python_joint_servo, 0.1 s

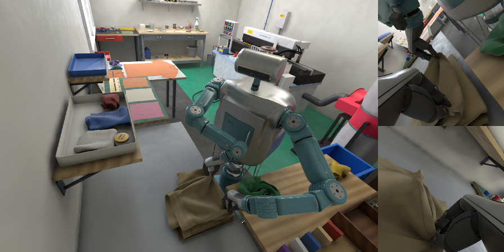R joints 87 -14 -103 89 63 -115 154, 384 55 103, 3 -3 -100, 64 -77 4, 0, tips 14 34 125, 22 50 125, 4 49 126. L joints 48 57 -45 99 102 -73 -74, 446 242 103, 13 -9 -99, 15 99 -7, 0, tips 10 -40 124, 21 -48 125, 1 -52 127. Torso joints 307. Base. Camera 901 414 860, -55 -58 -59, -76 65 7
right.servo_j([1.523, -0.248, -1.797, 1.556, 1.108, -2.009, 2.680])
right.gripper.move(0.000)
right.move_thumb(0.014, 0.034, 0.125)
right.move_index(0.022, 0.050, 0.125)
right.move_middle(0.004, 0.049, 0.126)
left.servo_j([0.833, 0.990, -0.782, 1.727, 1.782, -1.273, -1.299])
left.gripper.move(0.000)
left.move_thumb(0.010, -0.040, 0.124)
left.move_index(0.021, -0.048, 0.125)
left.move_middle(0.001, -0.052, 0.127)
torso.move(0.307)
base.move(0.000, 0.000, 0.000)

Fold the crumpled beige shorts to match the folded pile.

right.servo_j([1.482, -0.272, -1.815, 1.557, 1.099, -2.005, 2.717])
right.move_thumb(0.019, 0.070, 0.108)
right.move_index(0.018, 0.029, 0.114)
right.move_middle(0.005, 0.037, 0.119)
left.servo_j([0.803, 1.034, -0.813, 1.763, 1.786, -1.241, -1.300])
left.move_thumb(0.019, -0.074, 0.108)
left.move_index(0.018, -0.026, 0.114)
left.move_middle(0.005, -0.039, 0.119)
